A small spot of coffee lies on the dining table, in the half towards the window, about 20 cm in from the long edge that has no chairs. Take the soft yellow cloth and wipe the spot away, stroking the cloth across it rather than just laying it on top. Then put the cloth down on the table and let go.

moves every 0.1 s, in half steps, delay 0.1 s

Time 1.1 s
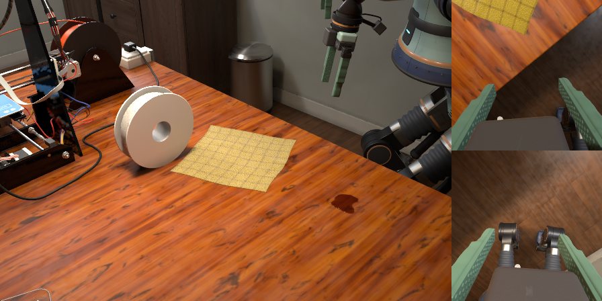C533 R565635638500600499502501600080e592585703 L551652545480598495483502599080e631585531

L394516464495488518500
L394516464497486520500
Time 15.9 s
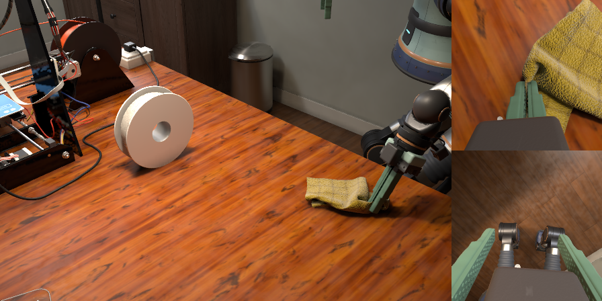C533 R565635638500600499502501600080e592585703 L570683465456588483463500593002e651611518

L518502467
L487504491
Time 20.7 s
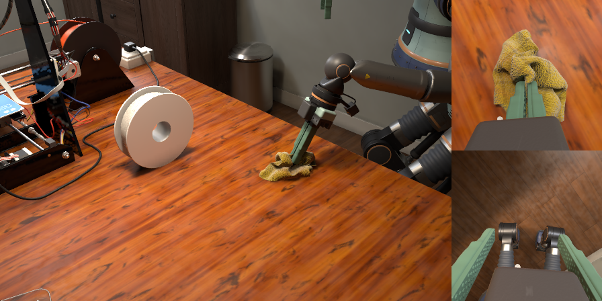C533 R565635638500600499502501600080e592585703 L531680513457588482462500593002e626643527

L498500500
hold
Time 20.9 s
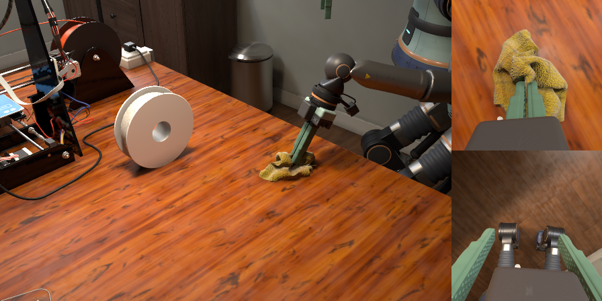C533 R565635638500600499502501600080e592585703 L531680513457588482462500593002e626643527

hold
hold
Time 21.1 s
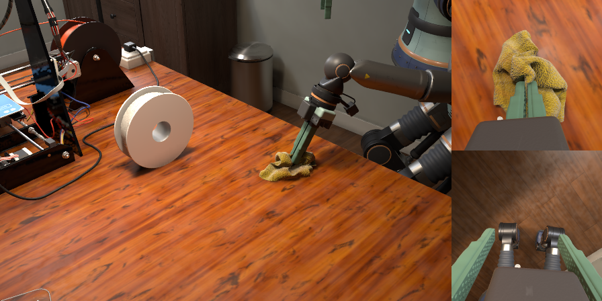C533 R565635638500600499502501600080e592585703 L531680513457588482462500593002e626644527

L500498502500500500540
L502494502500500500540
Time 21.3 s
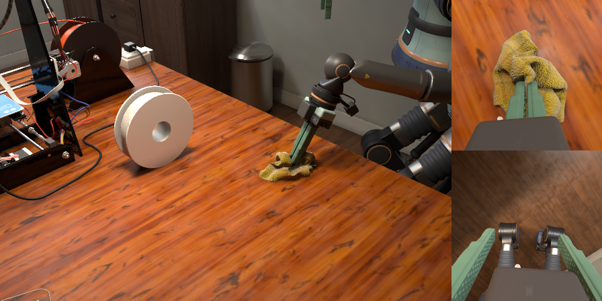C533 R565635638500600499502501600080e592585703 L531680513457589482462500593008e626643527

L506480502500500502540
L510466503500500502540
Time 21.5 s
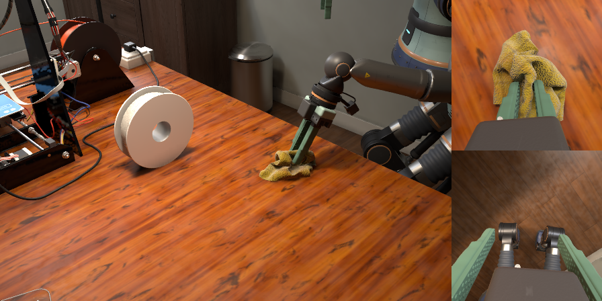C533 R565635638500600499502501600080e592585703 L531678513456588482462500593026e627643526

L514448505500500500534
L518432507
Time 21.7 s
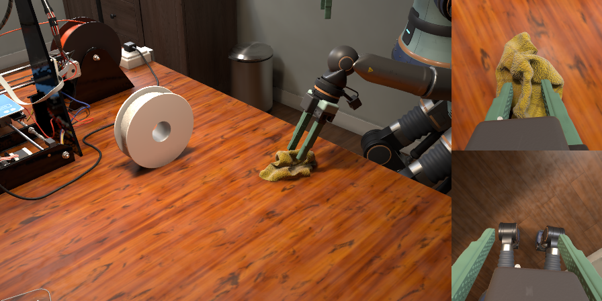C533 R565635638500600499502501600080e592585703 L533673514456588482462500593044e628641526

L521424509
L521422509
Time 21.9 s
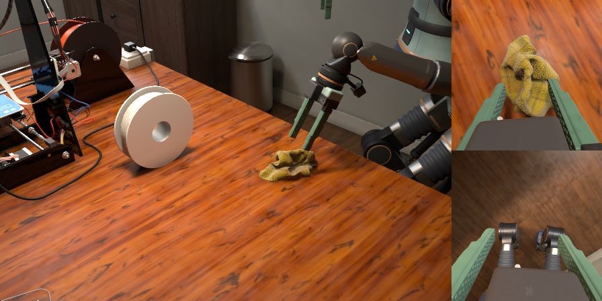C533 R565635638500600499502501600080e592585703 L535666514456588482462500593058e628640525

L521428509
L519432509
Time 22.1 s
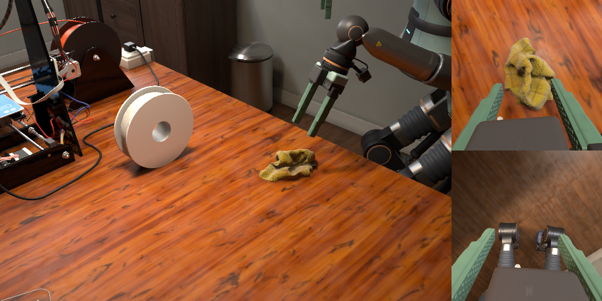C533 R565635638500600499502501600080e592585703 L538656516456588482462500593060e627636524

L514446507
L510464503
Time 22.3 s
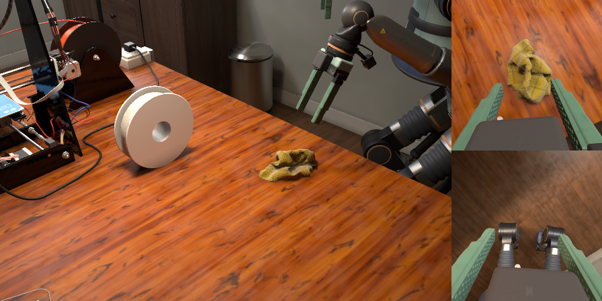C533 R565635638500600499502501600080e592585703 L539649516456588482462500593060e627634524

L504484502
hold
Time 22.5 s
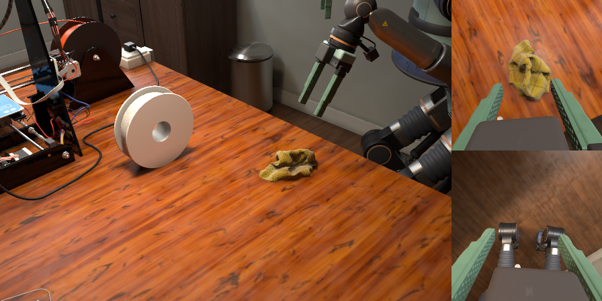C533 R565635638500600499502501600080e592585703 L540647517456588482463500593060e626634524

hold
hold
